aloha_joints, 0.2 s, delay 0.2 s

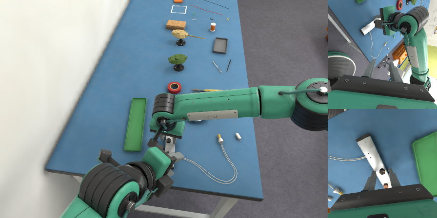R joints 87 2 -106 54 -89 76 -80, 726 7 31, 6 -8 -100, 74 67 -1, 36. L joints 86 53 -82 116 -79 51 -105, 556 93 236, 18 -69 -70, 18 -68 72, 40. Torso joints 602. Camera 378 207 727, 54 -29 -79, -51 -86 -3
[1.509, 0.918, -1.433, 2.024, -1.381, 0.889, -1.841, 0.37, 1.515, 0.037, -1.851, 0.942, -1.550, 1.329, -1.389, 0.33, 0.602]

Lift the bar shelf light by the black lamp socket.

[1.509, 0.918, -1.432, 2.024, -1.380, 0.889, -1.842, 0.37, 1.509, 0.035, -1.853, 0.939, -1.554, 1.322, -1.389, 0.33, 0.602]
